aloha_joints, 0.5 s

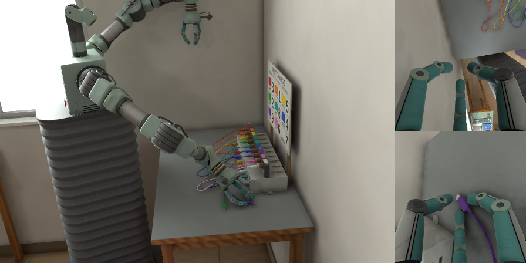R joints 52 56 -94 87 36 -83 -36, 520 -529 20, 46 -61 -64, -38 51 -77, 29, tips 0 -23 147, 19 10 146, -20 10 146. L joints 129 11 -132 44 -84 122 -110, 600 176 527, 0 0 -100, 0 -100 0, 30, tips 0 23 147, 20 -11 147, -20 -11 147. Torso joints 444. Camera -118 -1737 902, 32 86 -39, 93 -37 -7
[2.252, 0.185, -2.298, 0.760, -1.466, 2.134, -1.920, 0.21, 0.000, 0.023, 0.147, 0.020, -0.011, 0.147, -0.020, -0.011, 0.147, 0.907, 0.974, -1.643, 1.520, 0.623, -1.443, -0.624, 0.20, 0.000, -0.023, 0.147, 0.019, 0.010, 0.146, -0.020, 0.010, 0.146, 0.444]

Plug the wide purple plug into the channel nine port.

[2.248, 0.179, -2.301, 0.747, -1.467, 2.141, -1.930, 0.21, 0.000, 0.023, 0.147, 0.020, -0.012, 0.147, -0.020, -0.012, 0.147, 0.915, 0.956, -1.681, 1.482, 0.612, -1.407, -0.612, 0.00, 0.000, -0.008, 0.140, 0.003, 0.002, 0.139, -0.003, 0.001, 0.138, 0.443]
